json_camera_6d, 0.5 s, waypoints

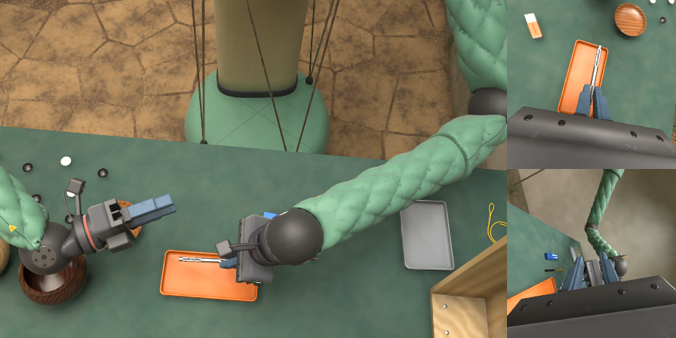R -149 62 925, 93 -34 15, 2 -36 -93, 30. L -49 170 1000, -54 31 78, 4 -92 39, 7. Camera 1840, 2 -43 -90
{"right": {"position": [-0.149, 0.062, 0.925], "rotation": [-0.368, -0.871, 0.325, 0.025, -0.359, -0.933], "gripper": 0.030}, "left": {"position": [-0.049, 0.170, 1.000], "rotation": [-0.841, -0.244, -0.483, 0.043, -0.920, 0.389], "gripper": 0.007}}

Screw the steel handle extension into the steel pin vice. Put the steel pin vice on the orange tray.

{"right": {"position": [-0.149, 0.062, 0.925], "rotation": [-0.368, -0.875, 0.315, 0.032, -0.350, -0.936], "gripper": 0.030}, "left": {"position": [-0.064, 0.200, 1.020], "rotation": [-0.839, -0.301, -0.454, 0.091, -0.899, 0.428], "gripper": 0.000}}
